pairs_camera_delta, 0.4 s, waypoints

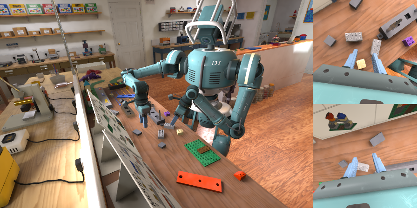R -70 106 882, 5 90 44, -44 -38 82, 44. L 99 97 914, -39 75 54, 35 -41 84, 43. Base. Camera 583, -6 -89 -45

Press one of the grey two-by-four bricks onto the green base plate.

R: position x=+1 y=+0 z=+0 rotation rx=+0.0 ry=+0.0 rz=+0.1 | L: position x=-10 y=-11 z=+51 rotation rx=-0.6 ry=+3.8 rz=-7.7 | base forward=+0 left=+0 turn_left=+0.0
